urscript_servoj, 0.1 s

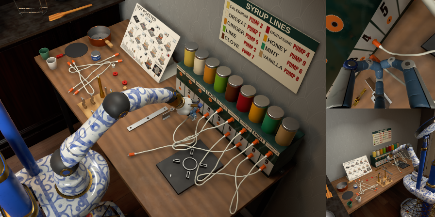R joints 20 39 26 93 124 -23 38, 708 -32 92, 58 -9 -81, -81 -12 -57, 1, tips 0 -7 130, 8 2 135, -10 2 134. Torso joints 512. Base. Camera -22 -772 1324, 38 53 -76, 81 -59 0
servoj([0.3413, 0.6799, 0.4578, 1.6228, 2.1573, -0.4056, 0.6709])
rq_move(254)
set_thumb([0.000, -0.007, 0.130])
set_index([0.008, 0.002, 0.135])
set_middle([-0.010, 0.002, 0.134])
set_torso([0.512])
set_base([0.000, 0.000, 0.0000])

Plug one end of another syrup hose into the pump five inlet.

servoj([0.3089, 0.7254, 0.3932, 1.5539, 2.1238, -0.4215, 0.6900])
rq_move(242)
set_thumb([0.000, 0.003, 0.123])
set_index([-0.016, -0.009, 0.113])
set_middle([0.012, -0.007, 0.115])
set_base([0.000, 0.000, 0.0001])
